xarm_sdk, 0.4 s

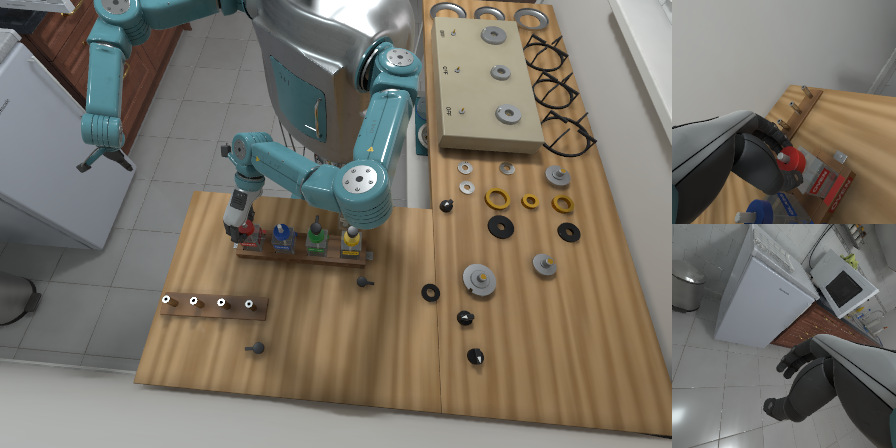R 574 -274 127, 0 0 -100, 0 -100 0, 42, tips 15 18 124, 24 75 125, 7 75 125. L 469 140 141, 0 0 -100, -93 -36 0, 32, tips 15 -23 124, 24 -70 125, 6 -70 125. Base. Camera 570 541 893, -32 -29 -90, -68 73 1
right.set_servo_cartesian([573.8, -274.5, 126.8, -179.7, 0.0, 0.0])
right.set_gripper_position(370)
right.move_thumb(15.0, 18.3, 124.1)
right.move_index(23.7, 74.9, 125.2)
right.move_middle(6.6, 75.2, 125.2)
left.set_servo_cartesian([469.4, 140.2, 140.7, -180.0, -0.2, -69.0])
left.set_gripper_position(280)
left.move_thumb(15.3, -23.1, 124.4)
left.move_index(23.6, -70.0, 125.3)
left.move_middle(6.4, -69.6, 125.0)
base.move(0.0, 0.0, 0.0)

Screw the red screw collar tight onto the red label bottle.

right.set_servo_cartesian([573.5, -274.2, 126.6, -179.7, 0.0, 0.0])
right.set_gripper_position(367)
right.move_thumb(15.1, 18.2, 124.1)
right.move_index(23.7, 75.0, 125.2)
right.move_middle(6.6, 74.6, 125.1)
left.set_servo_cartesian([468.3, 139.8, 140.5, -180.0, 0.3, -39.9])
left.set_gripper_position(149)
left.move_thumb(17.8, -49.0, 116.5)
left.move_index(21.7, -57.0, 122.3)
left.move_middle(6.4, -57.7, 120.9)
base.move(-0.1, 0.0, 0.0)
